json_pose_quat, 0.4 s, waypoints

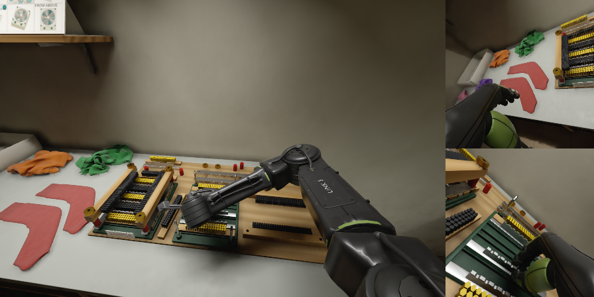R 481 -204 62, 11 -17 -98, 79 -59 18, 0, tips 14 39 124, 24 53 126, 6 53 125, -10 43 56, -22 42 51. L 472 290 263, 0 0 -100, -100 0 0, 96, tips 15 12 123, 21 -106 124, 4 -106 125, -13 -107 122, -28 -104 102. Base. Camera 100 -44 592, 73 -42 -54, -50 -87 0
{"right": {"position": [0.481, -0.204, 0.062], "rotation": [0.099, 0.890, 0.445, 0.011], "gripper": 0.000, "thumb": [0.014, 0.039, 0.124], "index": [0.024, 0.053, 0.126], "middle": [0.006, 0.053, 0.125], "ring": [-0.010, 0.043, 0.056], "little": [-0.022, 0.042, 0.051]}, "left": {"position": [0.472, 0.290, 0.263], "rotation": [0.001, 0.708, -0.706, 0.000], "gripper": 0.096, "thumb": [0.015, 0.012, 0.123], "index": [0.021, -0.106, 0.124], "middle": [0.004, -0.106, 0.125], "ring": [-0.013, -0.107, 0.122], "little": [-0.028, -0.104, 0.102]}, "base": [0.000, 0.000, 0.000]}

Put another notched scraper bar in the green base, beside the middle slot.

{"right": {"position": [0.486, -0.207, 0.058], "rotation": [0.048, 0.892, 0.450, -0.009], "thumb": [0.017, 0.056, 0.117], "index": [0.022, 0.044, 0.122], "middle": [0.005, 0.044, 0.120], "little": [-0.021, 0.040, 0.052]}, "left": {"position": [0.472, 0.290, 0.262]}, "base": [0.000, -0.001, 0.001]}
